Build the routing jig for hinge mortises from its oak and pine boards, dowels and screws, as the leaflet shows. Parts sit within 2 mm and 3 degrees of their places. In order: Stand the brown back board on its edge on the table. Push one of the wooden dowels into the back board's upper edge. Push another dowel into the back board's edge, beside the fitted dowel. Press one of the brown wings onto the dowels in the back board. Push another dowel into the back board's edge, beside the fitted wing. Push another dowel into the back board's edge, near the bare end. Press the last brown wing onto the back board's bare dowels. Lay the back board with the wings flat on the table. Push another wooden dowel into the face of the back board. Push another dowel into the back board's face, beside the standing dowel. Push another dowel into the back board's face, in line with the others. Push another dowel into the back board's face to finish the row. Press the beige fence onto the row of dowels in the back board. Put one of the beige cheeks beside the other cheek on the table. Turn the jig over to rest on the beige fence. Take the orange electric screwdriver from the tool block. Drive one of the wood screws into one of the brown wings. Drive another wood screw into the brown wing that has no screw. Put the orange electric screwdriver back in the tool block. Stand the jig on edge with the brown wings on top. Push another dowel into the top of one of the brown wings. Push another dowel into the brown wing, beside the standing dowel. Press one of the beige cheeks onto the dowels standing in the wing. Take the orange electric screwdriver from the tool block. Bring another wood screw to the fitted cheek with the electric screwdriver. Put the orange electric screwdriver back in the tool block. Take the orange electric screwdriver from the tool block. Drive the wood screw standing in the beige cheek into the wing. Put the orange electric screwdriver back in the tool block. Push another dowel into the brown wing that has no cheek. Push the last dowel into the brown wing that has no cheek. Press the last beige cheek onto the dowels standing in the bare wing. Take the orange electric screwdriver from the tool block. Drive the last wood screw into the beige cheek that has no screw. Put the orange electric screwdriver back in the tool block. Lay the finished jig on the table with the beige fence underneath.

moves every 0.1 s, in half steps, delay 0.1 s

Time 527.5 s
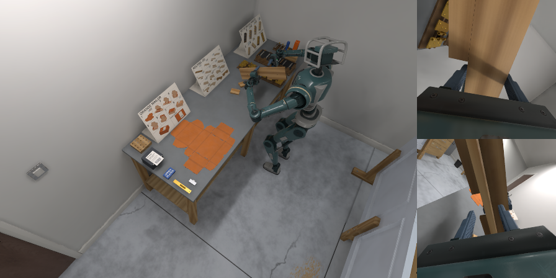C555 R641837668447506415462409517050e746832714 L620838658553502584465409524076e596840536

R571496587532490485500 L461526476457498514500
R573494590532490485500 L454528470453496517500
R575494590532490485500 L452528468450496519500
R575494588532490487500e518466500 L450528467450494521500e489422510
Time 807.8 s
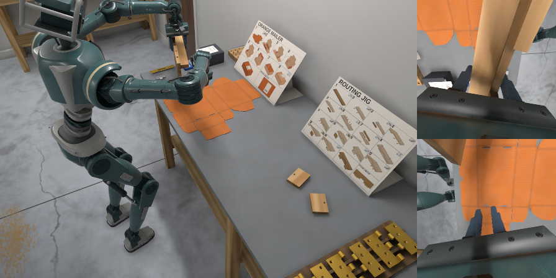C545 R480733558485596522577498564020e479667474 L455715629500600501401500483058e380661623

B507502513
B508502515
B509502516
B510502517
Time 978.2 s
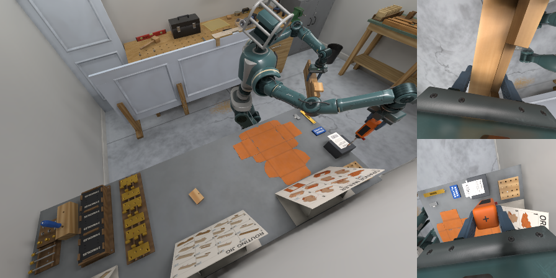C555 R691671378519598507539499408042e621655400 L693718532502600501402502520058e655645594

hold
B499499499
B497499498
B495499497
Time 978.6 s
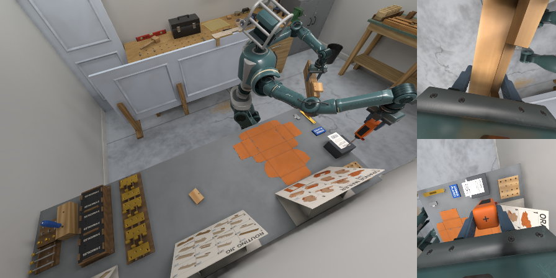C555 R690671377519598507539499408042e620655399 L692718531502600501402502520058e654645594

B494500495
B493499494
B491499493
B490498493
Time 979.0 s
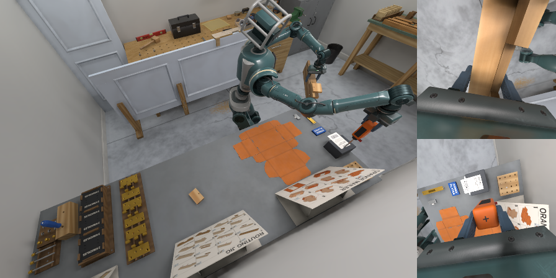C555 R685671375519598507537499407042e616655398 L690718529502600501402502522058e653645593

B490499493
B490499493
B490499492
B490498492
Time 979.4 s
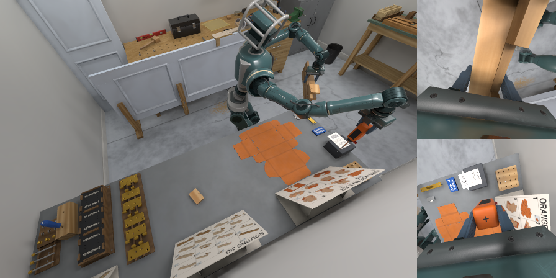C555 R678671372519598507535499406042e609655397 L686718526502600501403502524058e650645590

B490498492
B490499493
B492499494
B493499495
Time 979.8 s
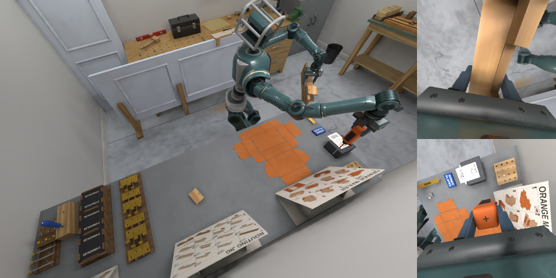C555 R670671369520598506533499406042e602655395 L681718523502600501403502526058e647645588

B494499495
B496499496
B498500498
B499500500
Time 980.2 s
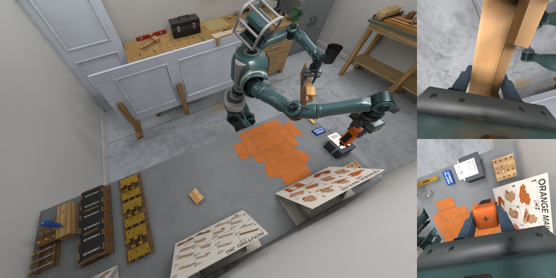C555 R666671367520598506532499405042e598655395 L679718521502600501404502527058e646645586

B499500499
B498499498
B496499497
B494499496
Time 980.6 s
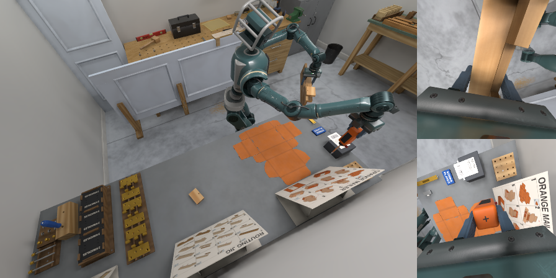C555 R665671367520598506532499405042e597655394 L679718521502600501404502528058e646645586

B493499495
B492499494
B491499493
B490499492
